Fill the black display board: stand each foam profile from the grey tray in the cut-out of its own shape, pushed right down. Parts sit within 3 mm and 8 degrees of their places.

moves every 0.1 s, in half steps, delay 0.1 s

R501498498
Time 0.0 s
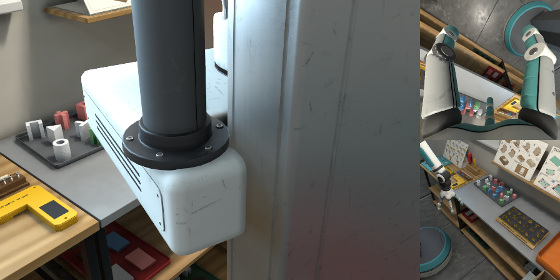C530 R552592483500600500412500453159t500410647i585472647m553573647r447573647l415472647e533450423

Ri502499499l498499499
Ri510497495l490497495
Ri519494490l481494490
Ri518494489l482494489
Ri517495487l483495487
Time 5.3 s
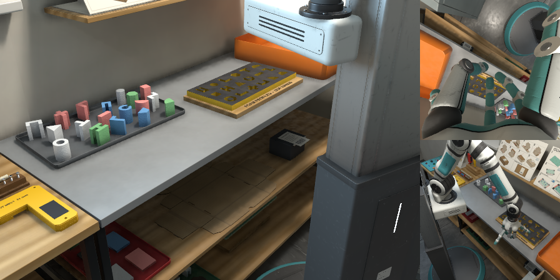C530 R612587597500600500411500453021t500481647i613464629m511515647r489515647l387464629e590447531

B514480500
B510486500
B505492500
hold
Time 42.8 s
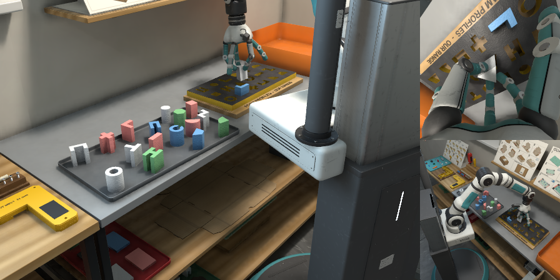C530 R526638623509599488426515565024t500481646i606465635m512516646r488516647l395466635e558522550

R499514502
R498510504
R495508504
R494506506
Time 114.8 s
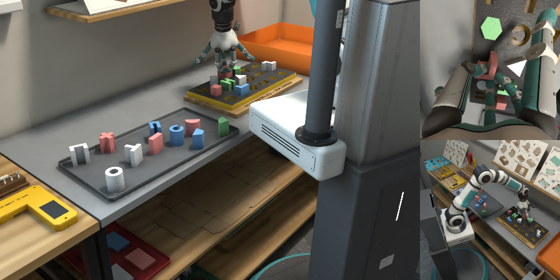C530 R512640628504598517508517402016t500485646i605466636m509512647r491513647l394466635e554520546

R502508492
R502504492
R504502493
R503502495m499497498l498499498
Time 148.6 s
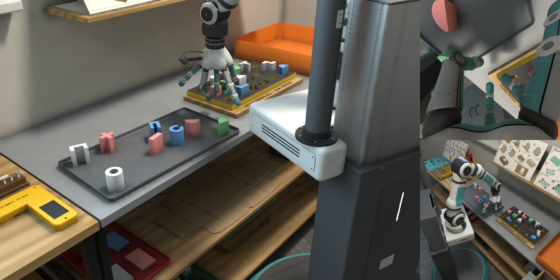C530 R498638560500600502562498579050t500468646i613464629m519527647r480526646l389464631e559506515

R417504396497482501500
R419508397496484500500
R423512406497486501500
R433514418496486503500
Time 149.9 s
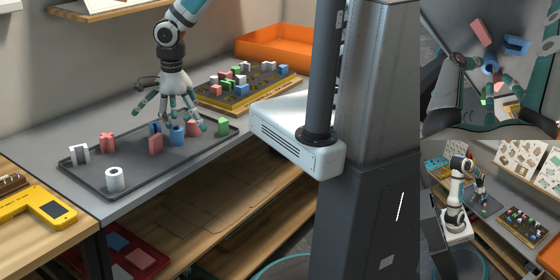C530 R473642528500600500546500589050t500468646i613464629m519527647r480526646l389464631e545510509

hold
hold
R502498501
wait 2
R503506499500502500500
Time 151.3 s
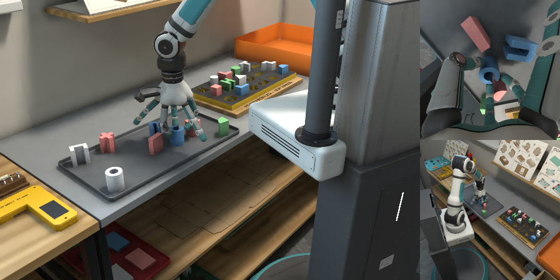C530 R473650528501600500548500588050t500468646i613464629m519527647r480526646l389464631e540513511

hold
hold
hold
R503496499
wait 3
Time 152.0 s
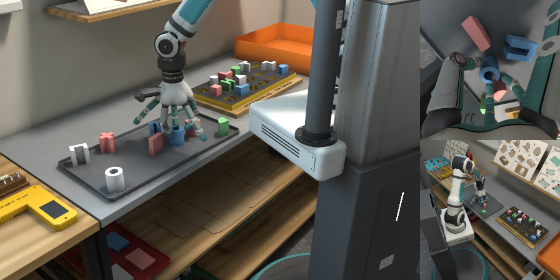C530 R473650528501600500548500588050t500468646i613464629m519527647r480526646l389464631e541513510

R501498498t500503500m498497500r502498501
Rt500505500m497496500r503497501
R503498499t500505500m497496500r503497500
Rt500505500m497496500r504495500
Rt500505500m497496500r503495500
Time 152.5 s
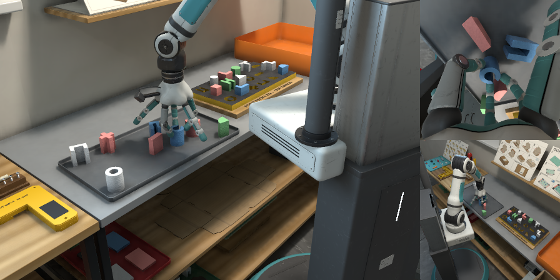C530 R473650528501600500548500588041t500472647i613464629m517523647r483524647l389464631e540513510

Rt500501499m499499499r501499499
R503494499i499500501l499500499
R503484499i498500502
R503468499i497501502l500500499
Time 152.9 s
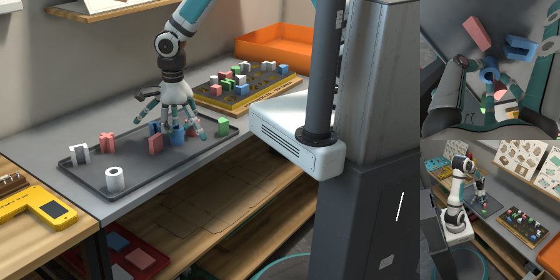C530 R473648528501600500548500588040t500473646i612464630m516522646r483523646l390465632e542512510

R500450500t500501500i498501502
R502440501
R503438499i500500501r500499500
R503448499
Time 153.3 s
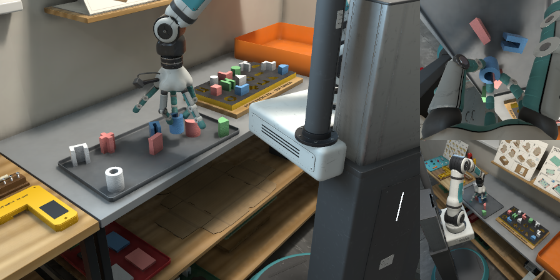C530 R473637528500600500548500588040t500473647i611464631m516522646r483523646l393466634e549508508

R501462498l496498497
R502478501i501500499
Ri502499498
Rm500499500l499500499
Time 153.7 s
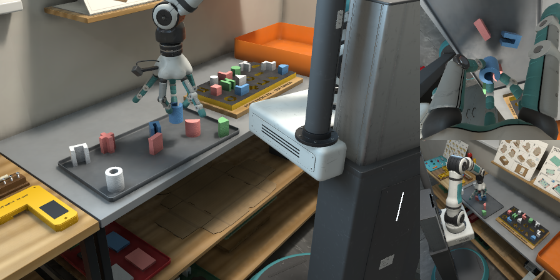C530 R473631528500600500548500588040t500473647i608465633m516522646r483523647l390464632e552507507

Rl501500501
hold
R506496506500498500500
R513494518500494500500l499500499
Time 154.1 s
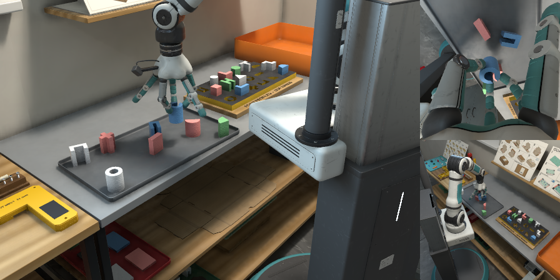C530 R474631529501600500548500588040t500473647i609465633m517522647r483523647l391464632e552507508

R527494539499486502500r501500500
R541492563500476500500
R553490583500470500500l501500500
R558490595500464500500
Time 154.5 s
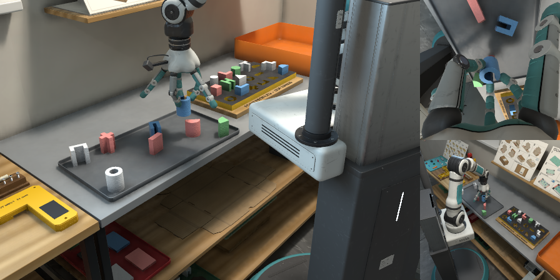C530 R480630539500600500535500594040t500473647i609465633m517522647r483523647l390464631e555506509

R563494602501462498500m499500500
R565496603503462499500
R565498603503462499500r500499500
R565498603501462498500
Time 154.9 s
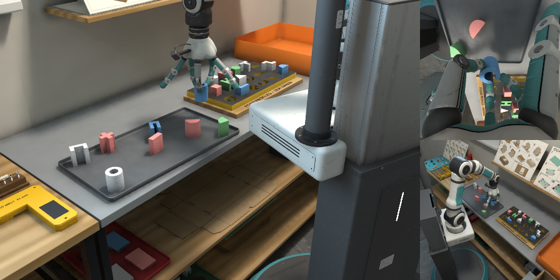C530 R493629562500600500507500600040t500473647i609465633m516523647r483523647l391464632e560506514

R564498605501462498500m500499500
R564498605501462498500r501499499
R565500603501462498500
R565500603502462501500
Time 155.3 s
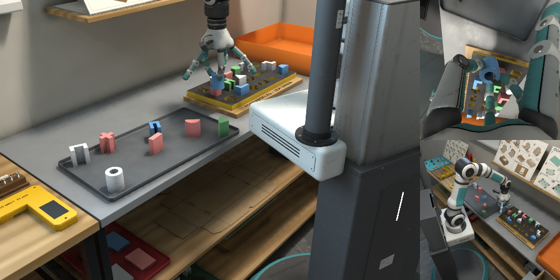C530 R508629588501600499475501597040t500473647i609465633m517522647r483523647l391464632e561508525

R564498605502462501500
R566500606501462498500
R564502605501460498500
R565504603503460499500m499499499r500499500
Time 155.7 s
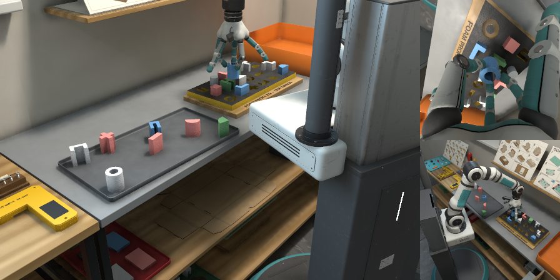C530 R522629612501600499447501585040t500473647i609465633m517522647r484523646l391464632e562512536

R561508597503464499500
R555512588501468498500
R543510571501474498500
R531508548503482499500
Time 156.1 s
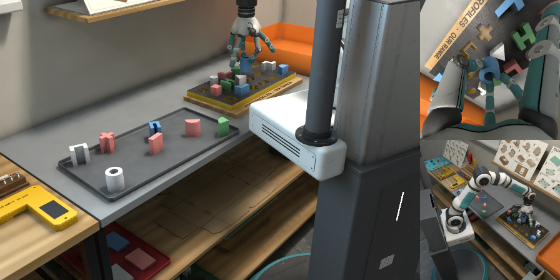C530 R533632632501600499428501569040t500473647i609465633m516522646r483523647l391464632e564519549

R519504524502490501500
hold
R502498501
hold
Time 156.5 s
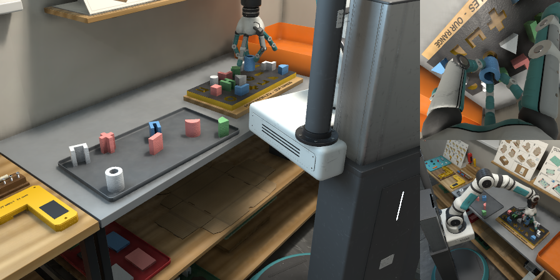C530 R535633635501600500425501566040t500473647i609465633m516522646r483523647l391464632e564520551

hold
R502502496506502501500
R504508493512504504500
R505514491516502509500
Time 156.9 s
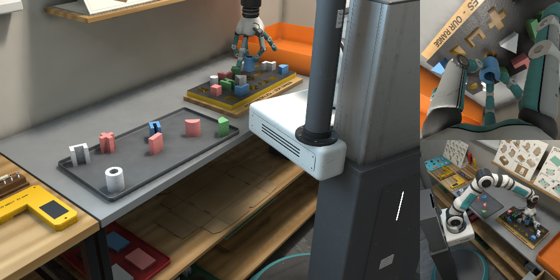C530 R535634635499600504426497567040t500473647i609465633m516522646r483523647l391464632e565519549

R507518492518500512500
R507520492517500511500
R506520494511500508500
R502518496506500506500
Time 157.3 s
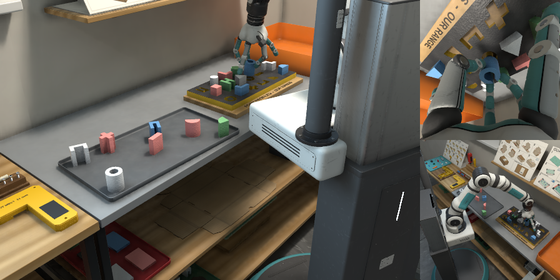C530 R536638634492598515427483566040t500473647i609465633m516522646r483523647l391464632e567516546

R502514496
R503510495
R506506494
R506504494
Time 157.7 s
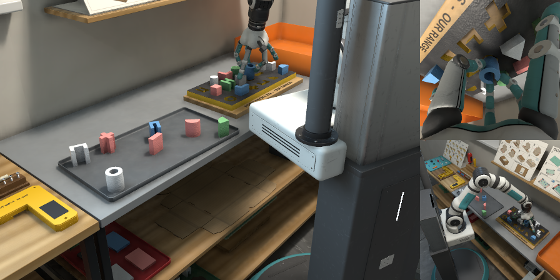C530 R536641633491598516427482566040t500473647i609465633m516522646r483523647l391464632e567517546

R505502496
R501502498
R500504500
R498508504494500494500
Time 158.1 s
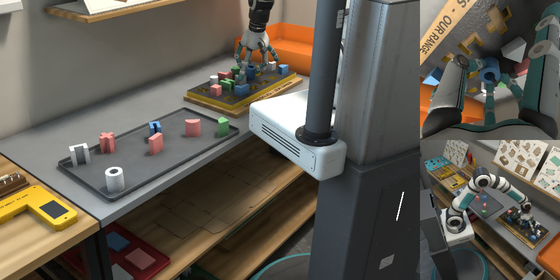C530 R536642633491598516427482566040t500473647i609465633m516522646r483523647l391464632e567517546

R496510507487500491500
R494512511482500488500
R495514509480500487500
R497514505486500492500
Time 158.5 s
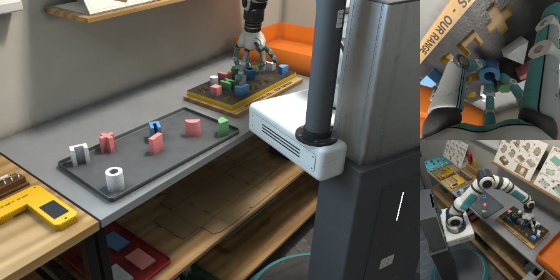C530 R535645635500600504426497567040t500473647i609465633m516522646r483523647l391464632e563523554

R499512502493500496500
hold
hold
R502498501
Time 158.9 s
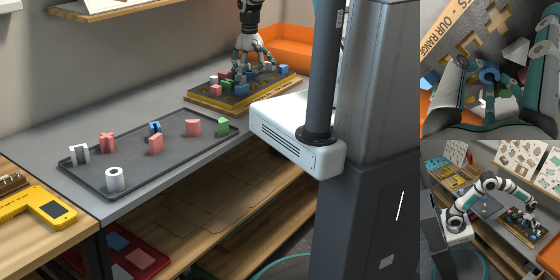C530 R535647635502600501426501567040t500473647i609465633m516522646r483523647l391464632e562525556

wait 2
Ri501500499
Rt500499500i501500500m500501500r500501500
Rm501501500r499501500
Rt500499500i501500499m501501500
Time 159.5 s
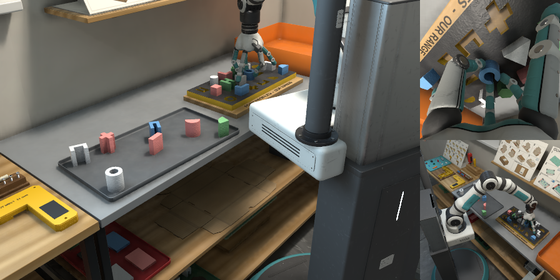C530 R535647635501600501426501567041t500472647i608465634m516522646r483523647l391464632e562525556

Rt500498500i500500501m501501500r499501500
Rt500496500m502503500r498503500
Ri502499498r499502500l498500499
Ri503499497l497499498
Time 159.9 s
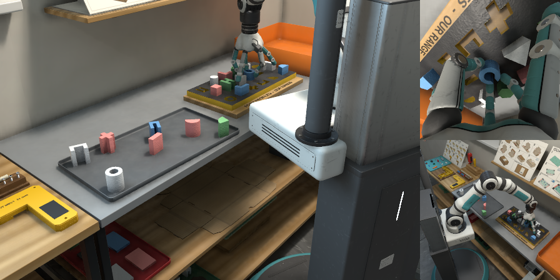C530 R535647635501600501426501567046t500469647i608465633m518524646r481525647l391464632e562525556

hold
R501496498l499500499
R501484498i504499496l499500499
R500470496
R496464482500496500500
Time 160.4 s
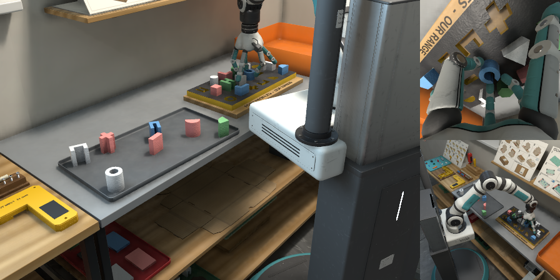C530 R535646635501600501426501567048t500468647i609465633m519526646r481526647l388464630e562524555

R491468461500492500500
R481476433500486500500
R473484406499480502500
R468492390499476502500
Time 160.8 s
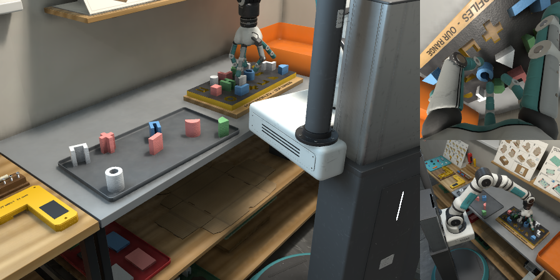C530 R533639627501600501422500562048t500468647i609465633m519526646r481526647l387463629e563518548

R467496384498476499500
R466498382498476499500
R466498382497474501500
R466498382497474501500
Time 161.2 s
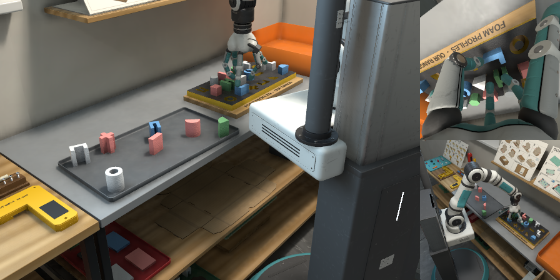C530 R525638601501600501412501547048t500468647i609465633m519526646r481526647l387463629e563510532

R466498382499474502500
R466500382499474502500
R466502382497474501500
R466504382497476501500
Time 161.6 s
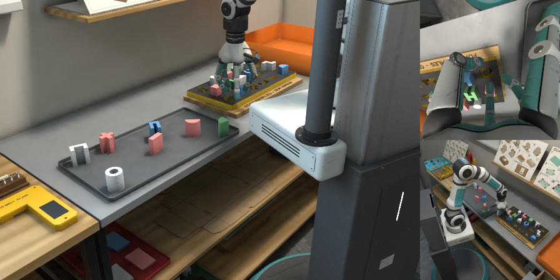C530 R518638575501600502404500528048t500468647i609465633m519526646r481526647l387463629e566505518

R466508386497476501500
R470512395497476501500
R474514409496480503500
R481510435496486503500
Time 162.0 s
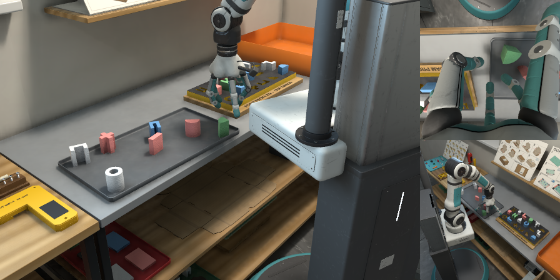C530 R511640550501600501400501510048t500468647i609465633m519526646r481526647l387463629e567503509

R487506461497492501500
R494504481
hold
R502498501499500502500
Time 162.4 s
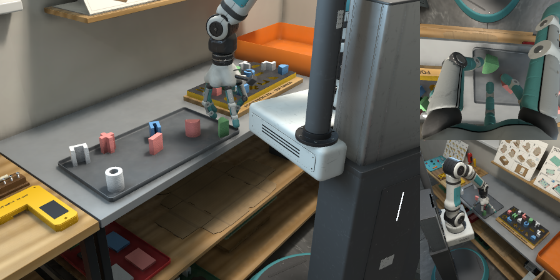C530 R507642540501600500400501503048t500468647i609465633m519526646r481526647l387463629e567503508

hold
R502500501
R502506501
R500514500500498500500
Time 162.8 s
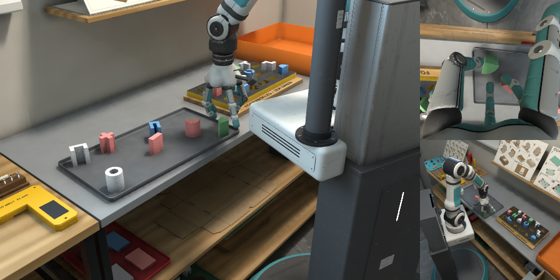C530 R508642540500600500400500503048t500468647i609465633m519526646r481526647l387463629e567503508

R501522498
R503526499500498500500
R503524499
R502518501
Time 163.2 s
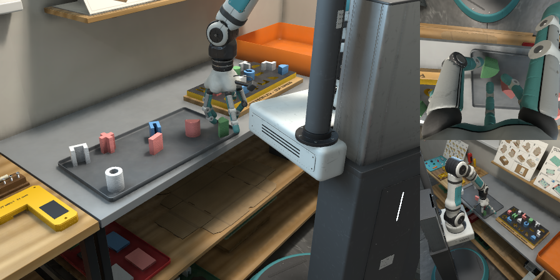C530 R507648539500600500400500501048t500468647i609465633m519526646r481526647l387463629e562505510

R502510501
hold
hold
Rt500502500m499499500r501498500
Rt500505500m497497500r503496500
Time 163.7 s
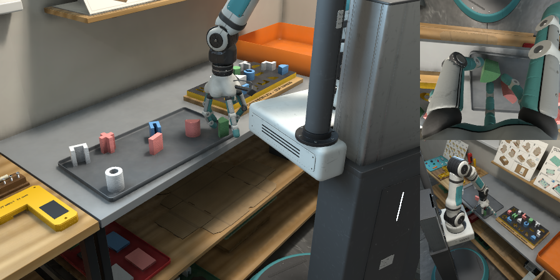C530 R507650540500600500400500501048t500468647i609465633m519526646r481526647l387463629e560505511

Rt500505500r503496500
Rt500505500m497496500r503496500
Rt500505500m498496500r503496500
Rt500505500m498496500r503496500
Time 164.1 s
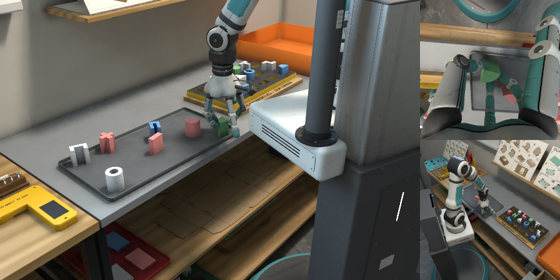C530 R507650540500600500400500501037t500474647i609465633m516522646r484521647l387463629e560505511

Rt500505500m497496500r503496500
Rt500501500m499500500r501499500
R503496499t500502498i502499498m499499499r501498498l502501502
R503488499i501499499l504501504
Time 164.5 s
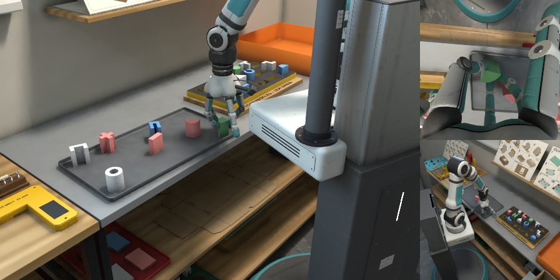C530 R507650540500600500400500501033t500476647i609465633m515520647r486519647l388463629e561505511

R502476501l505502504
R500460500i500500499
R503446499
R503440499r501499500l502500501
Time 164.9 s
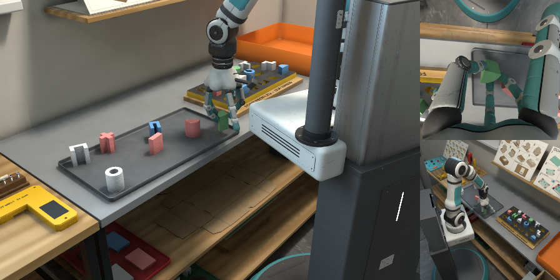C530 R507643540500600500400500501032t500477646i608465634m514520646r486519646l393465634e565504509

R503442499
R502456501
R502472501
R500486500
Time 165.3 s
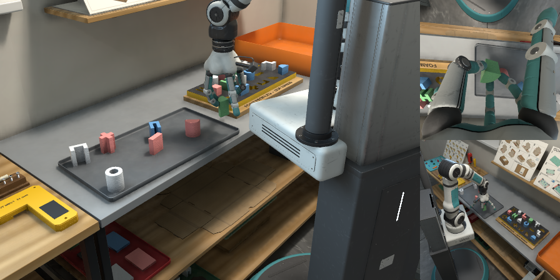C530 R508632540500600500400500501032t500477646i605466636m514520646r486519647l394465634e575502503

hold
R502498501
hold
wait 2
R509498512502504501500
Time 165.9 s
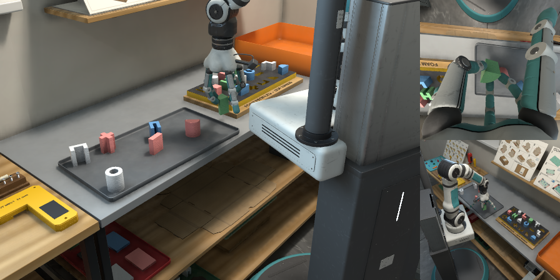C530 R507631540500600500400500501032t500477646i605466636m514520646r486519647l394465634e575502503

R518494530502512501500t500501500i504499497m500498499r502499499l500500501
R531492553499522502500
R543492573499530502500
R552492589502536501500m499500500r501499500
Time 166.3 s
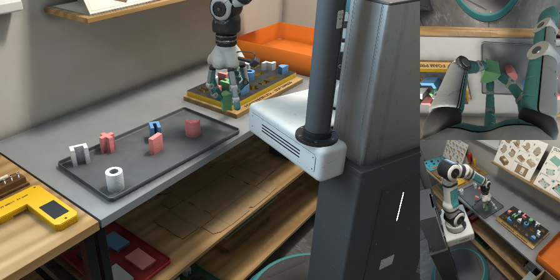C530 R512630548499600500401499513032t500477646i607465634m515519646r487519646l394465635e576502504

R556492598503538499500l499500499
R559494602503540499500r500498500
R559498605502542501500r500498499l499500499
R559500605502542501500m499499499l501501501
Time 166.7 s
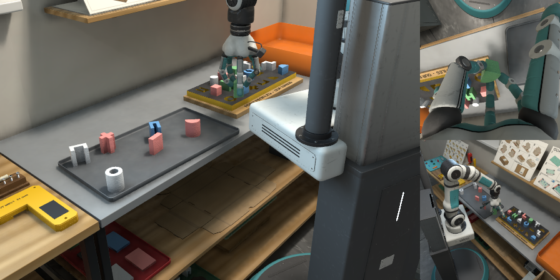C530 R524629570498600501409498542032t500477646i608465633m515520646r486519647l393465634e574503510

R559500605503542499500t500502499r501499499
R559498605503542499500
R559498605503542499500m500499500
R559500605502542501500
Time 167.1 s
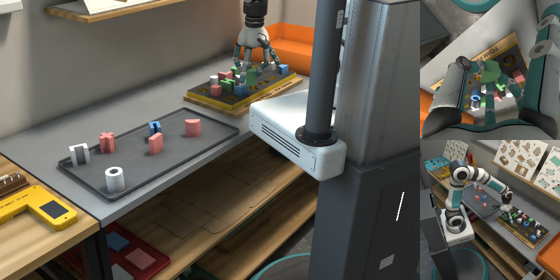C530 R536629594498600501427497569031t500477646i608465633m514519646r486519646l394466635e572505521

R559502605502542501500
R559506605503540499500
R556508603503540499500
R552510594502538501500
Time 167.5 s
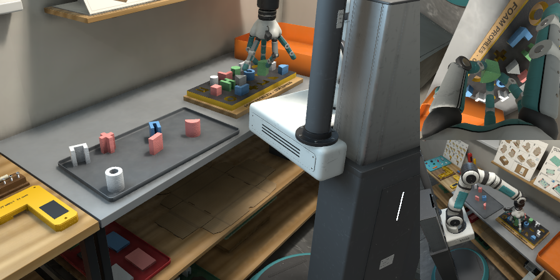C530 R547630614498600502449497586032t500477646i608465633m515519646r486519646l394466636e572509533

R547510582502534501500
R534508559503524499500
R521506536501514498500
R510502515
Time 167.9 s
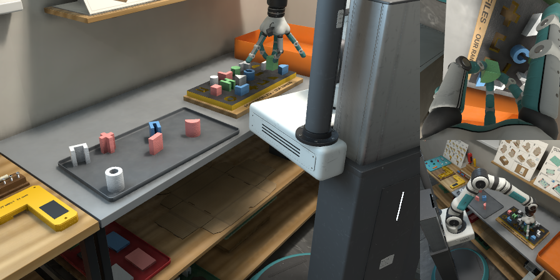C530 R557632634498600503473497596031t500477646i608465633m515519646r486519646l394466636e573516547

R504500502502502501500
hold
hold
hold
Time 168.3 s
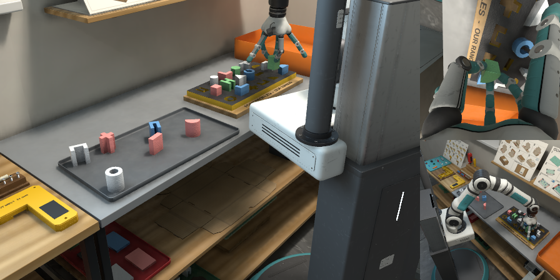C530 R557633635498600503475496597031t500477646i608465633m515519646r486519646l394466636e574516547

hold
hold
R499498497
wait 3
R503504499504504500500
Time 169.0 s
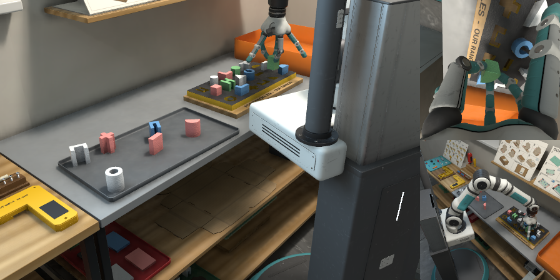C530 R557633635498600504474496597031t500477646i608465633m515519646r486519646l394466636e573516547

R504510497508506502500
R504514493514504503500
R504518493520502501500t500501500m498499500
R502520492518500501500
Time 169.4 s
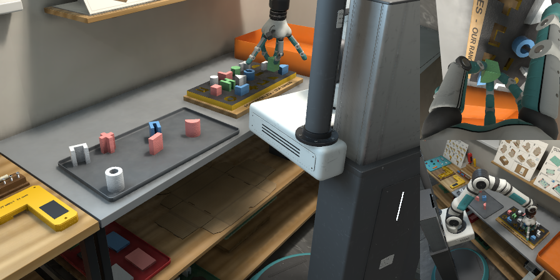C530 R558635634497599512478488597031t500477646i608465633m515519646r486519646l394466636e574514544

R501520494515500501500
R500518496509500500500m499499499
R501516494
R501512494t500502499
